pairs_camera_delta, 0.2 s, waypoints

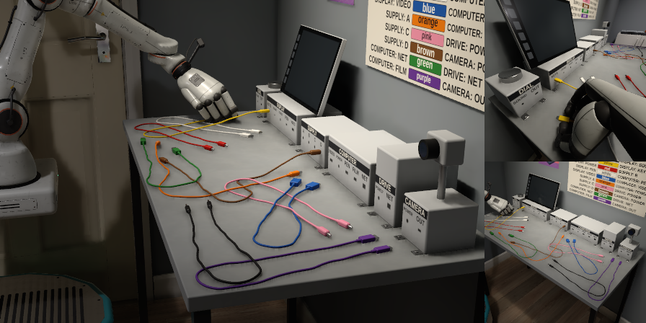R -39 -136 2127, 47 70 53, 51 27 -81, 8, tips 25 45 154, 25 88 156, 9 62 105, -14 57 94, -31 56 84. Base. Camera 1327, -1 -95 -31

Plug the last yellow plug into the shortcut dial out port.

position x=+0 y=+4 z=+0 rotation rx=+0.0 ry=+0.0 rz=-0.1 grip=-1 thumb thumb_x=+0 thumb_y=+0 thumb_z=+0 index index_x=+0 index_y=+0 index_z=+0 middle middle_x=+0 middle_y=+0 middle_z=+0 ring ring_x=+0 ring_y=+0 ring_z=-1 little little_x=+0 little_y=+0 little_z=+0 | base forward=+0 left=+0 turn_left=+0.0
